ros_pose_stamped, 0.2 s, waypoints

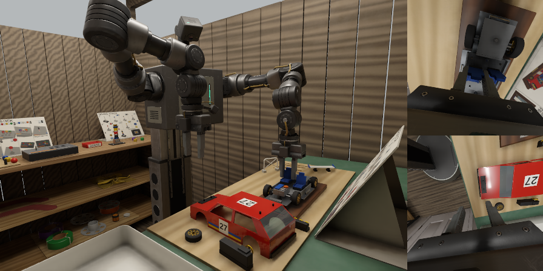R 397 -252 1045, 0 0 -100, 99 11 0, 47. L 542 78 923, 0 0 -100, 100 10 0, 31. Base. Camera 960 -720 1215, -73 66 -16, 68 74 -3
right_pose: {position: {x: 0.3973, y: -0.2517, z: 1.0447}, orientation: {x: 0.668, y: 0.745, z: 0.001, w: 0.001}}
right_gripper: {position: 0.0474}
left_pose: {position: {x: 0.5419, y: 0.0782, z: 0.9228}, orientation: {x: 0.671, y: 0.741, z: -0.001, w: 0.001}}
left_gripper: {position: 0.0311}
base: {forward: 0.0000, left: 0.0000, turn_left: 0.000}

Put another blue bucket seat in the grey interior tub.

right_pose: {position: {x: 0.3974, y: -0.2513, z: 1.0448}, orientation: {x: 0.668, y: 0.745, z: 0.001, w: 0.001}}
left_pose: {position: {x: 0.5420, y: 0.0780, z: 0.9182}, orientation: {x: 0.671, y: 0.741, z: -0.002, w: 0.001}}
left_gripper: {position: 0.0000}
